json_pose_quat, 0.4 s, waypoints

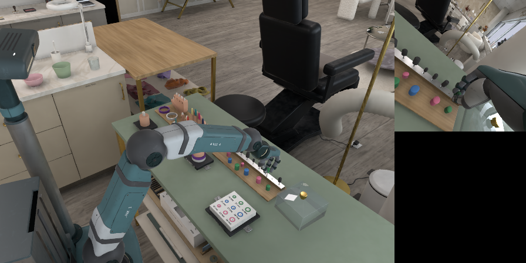R 670 149 93, 4 1 -100, 98 22 5, 2, tips 15 39 124, 24 54 125, 6 58 125. Camera 160 -538 870, 26 76 -59, 94 -33 -1
{"arm": {"position": [0.670, 0.149, 0.093], "rotation": [0.015, 0.626, 0.780, 0.017], "gripper": 0.002, "thumb": [0.015, 0.039, 0.124], "index": [0.024, 0.054, 0.125], "middle": [0.006, 0.058, 0.125]}}

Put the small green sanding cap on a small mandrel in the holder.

{"arm": {"position": [0.559, 0.122, 0.100], "rotation": [0.012, 0.629, 0.777, 0.015], "gripper": 0.000, "thumb": [0.016, 0.051, 0.119], "index": [0.022, 0.048, 0.123], "middle": [0.006, 0.049, 0.121]}}
